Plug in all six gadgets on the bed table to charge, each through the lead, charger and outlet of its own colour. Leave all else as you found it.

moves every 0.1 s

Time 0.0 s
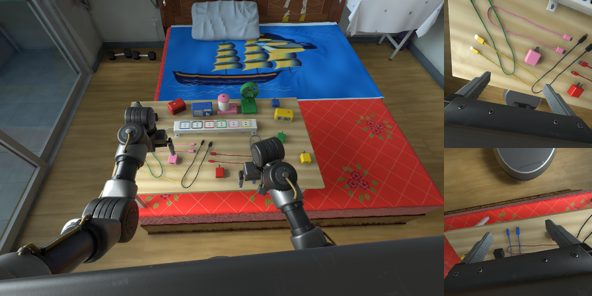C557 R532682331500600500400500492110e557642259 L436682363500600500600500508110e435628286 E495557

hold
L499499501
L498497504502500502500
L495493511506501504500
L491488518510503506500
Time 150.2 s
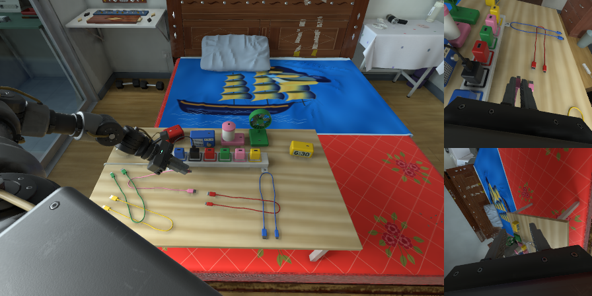C548 R637614302497562578493578438047e649570186 L469654367575565492487503401011e382568338 E531548

L521447508510509509500e501476506
L528454511514512513500
L534466516519516517500
L536478519522519520500
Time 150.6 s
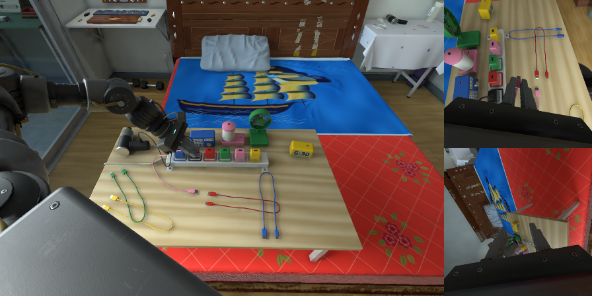C548 R637614302497562578493578438047e649570186 L480638372561579496468520407011e386560343 E531548

L535489522523521521500
L533494524524522520500
L531498526524523520500
L529499527524522520500
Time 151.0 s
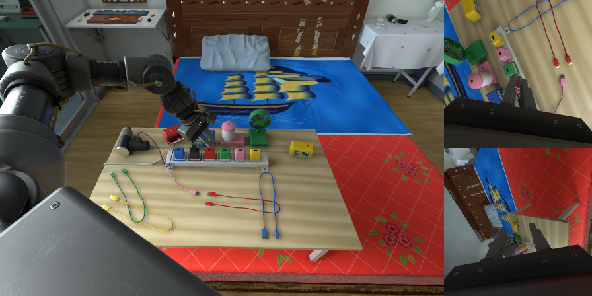C548 R637614302497562578493578438047e649570186 L493636381538592508436533431011e406556356 E531548

L529499528524522521500e563485524
L528500529524522521500e564484520
L528500531523521521500
L528502532524521521500
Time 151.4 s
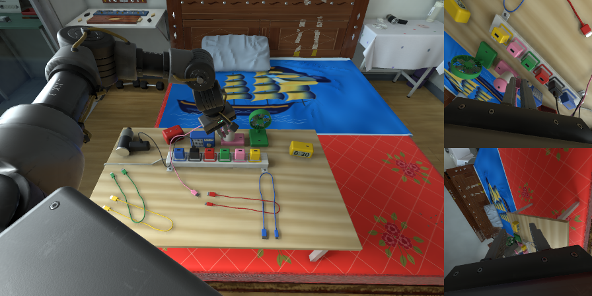C548 R637614302497562578493578438047e648570186 L503636393518594530411529464011e431551364 E531548

L528505532524521521500
L528511532524520521500
L527525531522518520500
L524538527519515517500
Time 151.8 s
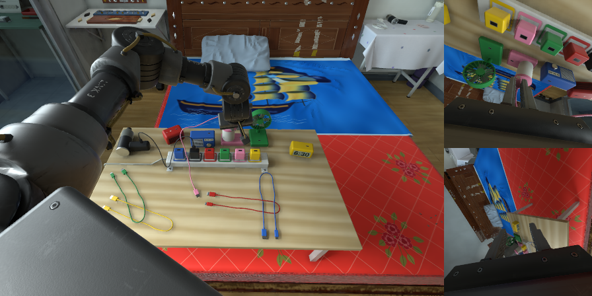C548 R637614302497562578493578438047e648570186 L514642405504584555400508495011e454553364 E531548

L517543520513511511500
L509541513508506506500e525526494
L503531506504503502500
L501520502502501501500
